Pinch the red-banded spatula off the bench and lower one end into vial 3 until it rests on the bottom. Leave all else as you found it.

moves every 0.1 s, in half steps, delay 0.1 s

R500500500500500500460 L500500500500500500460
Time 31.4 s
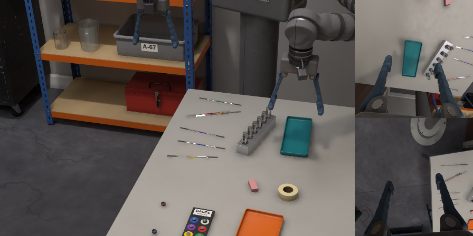C533 R475714700500600500596500473124e432648772 L578727611500600500404500527124e650678650

R504502493500488500460 L493500507496508500460
R512506481499470497460 L482500521491518499460
R526518460500440496460 L458506547483536496500
R539532435499412494460 L433514576475554494460
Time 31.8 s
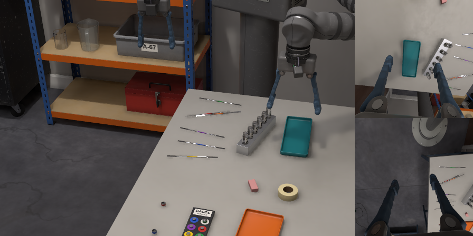C533 R477715697501600500599499490077e433650768 L575727614501600495407502536098e650679650

R552550415497392493460 L412526601471566489460
R559564405495386492460 L401534615469570485460
R561576401494384491483e554610404 L399544618469570482460e403540481
R561586401492384490500 L399554618468568480460e383546482
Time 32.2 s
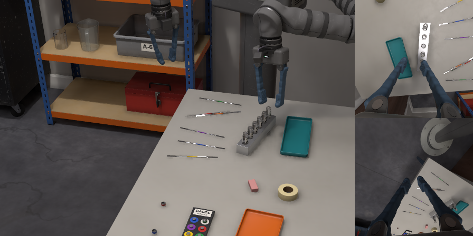C533 R487725681506600502583494555020e441665752 L558733633503597475430520569025e638683646

R561594404489382491500 L402562613470568476500e367548489
R558600409488382490500 L406568606471566472500
R551596421487390491500 L419566593473560471500e357518501
R539590435487402491500 L433560578475554472500e370502507
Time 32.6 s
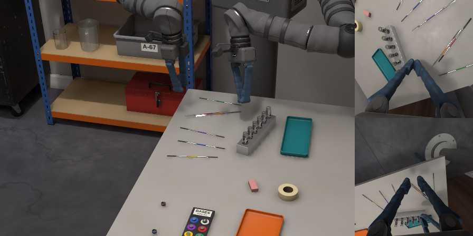C533 R498742665512599503526494596020e455686738 L541744652505590456468543584000e613690645

R527570453487424494500 L453546555479542477500e399492509
R518550469490448496500 L470532536486530484500e431492508
R509528482491470499500 L484518518494516491500e462492504
Le485496502
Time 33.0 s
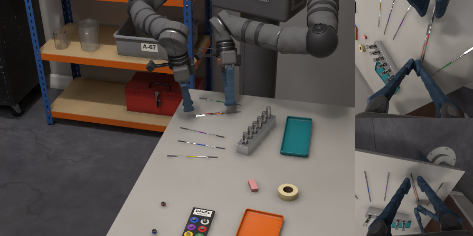C533 R502752658514599503488499599020e463695734 L535751660505584446491555583000e598689646

R502504497497496501500
R500500500
L500500500500500500500
hold
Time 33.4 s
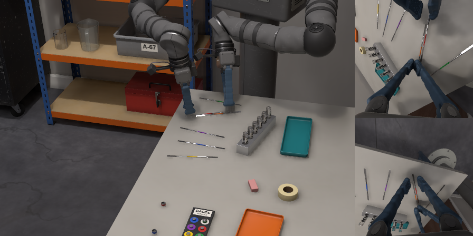C533 R502753658514599502486500599020e463696734 L534751660505584446492554584000e598688646

R500500500500500500489
R500506500 L503508499
R498514499 L504520500
R498522499 L504528500
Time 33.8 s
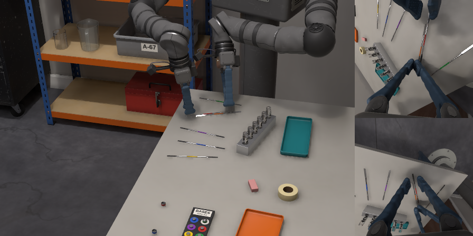C533 R502754658514599502486500599020e463696734 L535753660505584446492555583000e598690646

R500524500 L503530499
R500522500497500501500 L502526501
R500518500 L502522501
R500512500 L500514500
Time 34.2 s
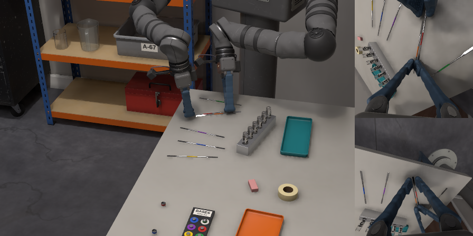C533 R502757658514599502486500599008e464699735 L535757660505584445492555583000e599693647

hold
L502512501501500498500
hold
hold
R499504497500500500492
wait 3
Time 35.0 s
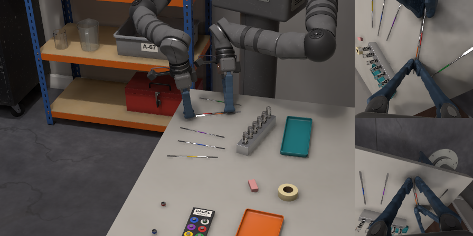C533 R502758658514599501486501599009e464699735 L535757660505583445492555583000e599693647

hold
hold
hold
L502496501
R501500498 L503480507e495484497
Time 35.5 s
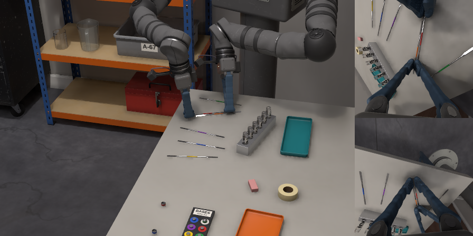C533 R502758658514599501486501599003e464699735 L535757660505583445492555583000e599693647

R501492498 L512452529e479438489
R501480498500498500500 L526432548e468398484
R502456497497492498500 L560436536
R507436493490484494500 L589454509
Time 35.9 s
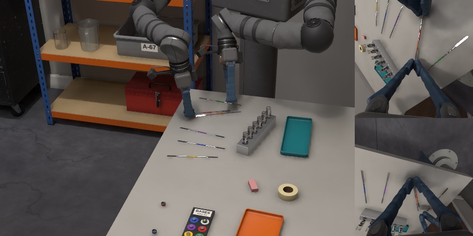C533 R502755657514599501484501599003e464697735 L539747666504583445492555583000e596680645

R520412484479470489500 L594474494
R529398476466456486500 L576484492
R542394468453442484500 L545490496
R552396460443432485500
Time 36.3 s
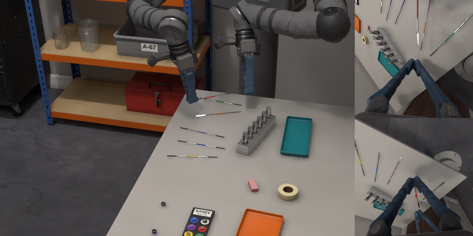C533 R507738654523597487462521590003e460695737 L553744665504584446492555583000e608675642

R562402452435428490500
R568408446431430494500
R575416441425432499500
R579424439422436503500
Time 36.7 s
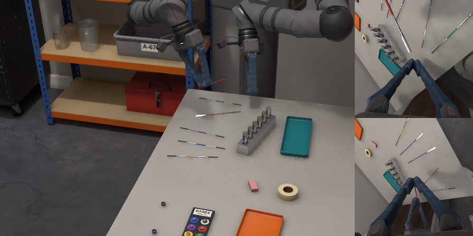C533 R517723646537587466434550557003e461699738 L554743665505584446492555583000e608674642

R580432437419440508500e556570498
R580440437416446513500
R580450437413450518500
R576458440412456522500
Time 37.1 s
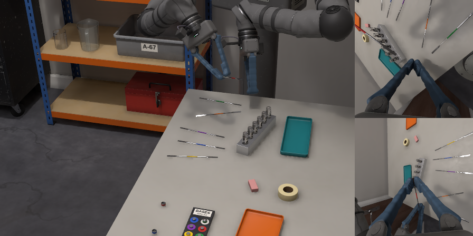C533 R533710634551564442419559493003e473713737 L554743665505584446492555583000e608674642

R573468442410462526500
R569476447412468527500
R559486457419476527500e559564523
R549492465427482525500e524540522
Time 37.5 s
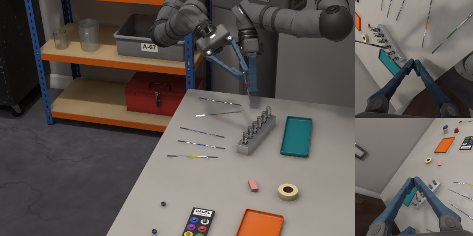C533 R545705624558537427418530451003e483723739 L554743665505584446492555583000e608674642

R538498474439488521500e451484514
R526504481452492517500e401434506
R512510489468496513500e408428498
R504512493481496507500e447452497
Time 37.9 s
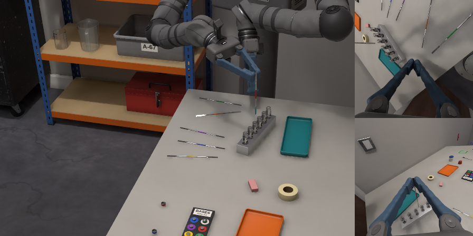C533 R551704620558519421419503441003e473717740 L554743665505584446492555583000e608674642

Re478478498
R501504498
hold
hold
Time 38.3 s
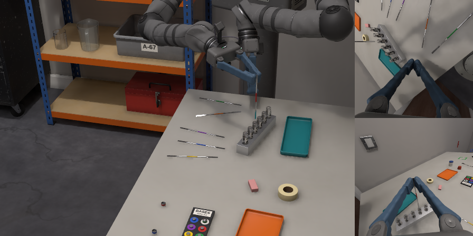C533 R551705620559517421420500440003e470715740 L554743665505584446492555583000e608674642

hold
R500508500
R498514499e494496501
R498522499e492494502
R498522499e492494502
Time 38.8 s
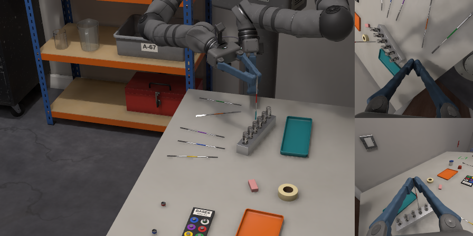C533 R551707620559517421420500440003e469714740 L554743665505584446492555583000e608674642

R500530500e492496502
R500538500e491496504
R500546500e491496504
R500548500e493496503
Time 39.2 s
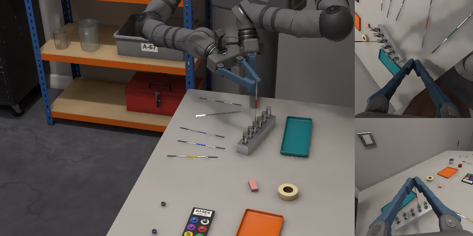C533 R551713620559517421420500440003e468714741 L554743665505584446492555583000e608674642

R500546500e492494502
R500542500e491490499
R500532500e492488497
R500524500e494490498
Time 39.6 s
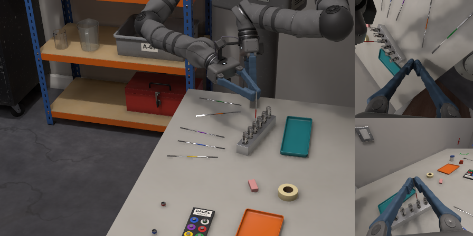C533 R551721620559517421420500440003e467712741 L554743665505584446492555583000e608674642

Re497494498
hold
hold
hold
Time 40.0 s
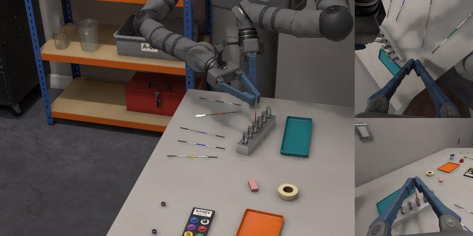C533 R551723620559517421420500440003e466712741 L554743665505584446492555583000e608674642

hold
R500502500502500501534 L500500500500500500540
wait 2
R500502500500500500500
hold
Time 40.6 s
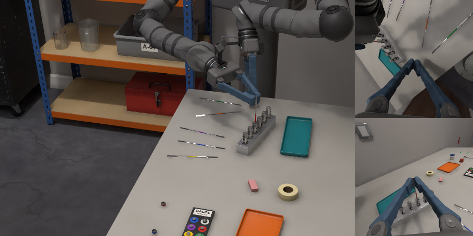C533 R551723620559518421420500440012e466712741 L554743665505584446492555583007e608674642

hold
hold
hold
R497496505
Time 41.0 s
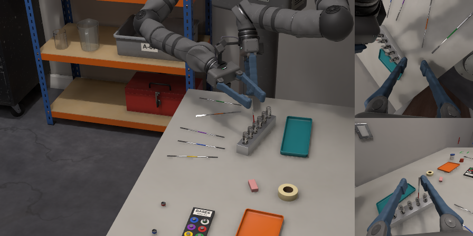C533 R551723620559517421420500440040e466712741 L554743665505584446492555583040e608674642

R490490515e482492510
R478478531e463484521
R462466549e442474534
R452454564e426462545
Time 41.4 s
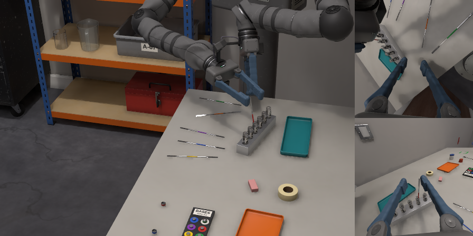C533 R549720623559517421420500440040e461710744 L554743665505584446492555583040e608674642

R444448576e418448554
R454456565e431452549
R472472539e458468528
Re485484509
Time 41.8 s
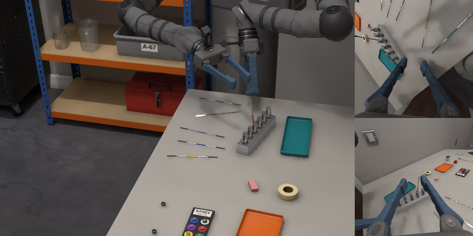C533 R540713634558517421420500441040e451704751 L554743665505584446492555583040e608674642

hold
hold
R500500500
hold
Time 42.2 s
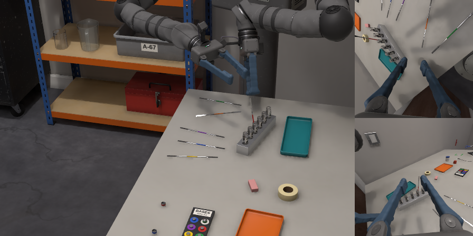C533 R539712636559517421420500440040e449702753 L554743665505584446492555583040e608674642

hold
hold
hold
hold
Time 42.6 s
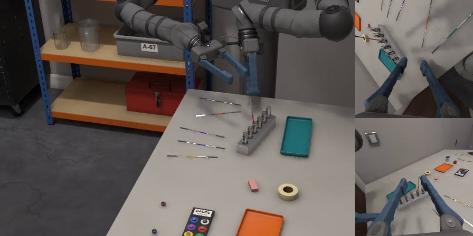C533 R539712636559517421420500440040e449702753 L554743665505584446492555583040e608674642

hold
hold
